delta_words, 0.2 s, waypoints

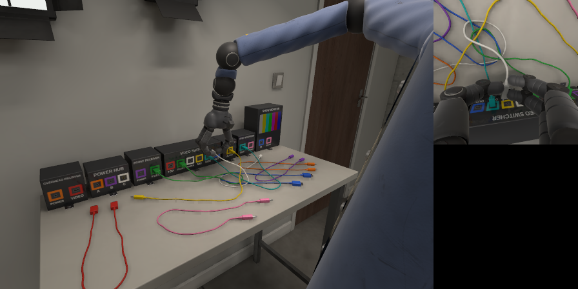R -12 329 836, -14 99 1, -87 -12 -48, 4, tips 0 -14 157, 15 12 159, -15 12 160. Base. Camera 423, 0 33 95, 100 0 0

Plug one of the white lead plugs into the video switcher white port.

R left 42 down 27 near 8 tipnear 1 ccw 8 tipleft 1 close 4t500512493i500490494m500488493 B500500500
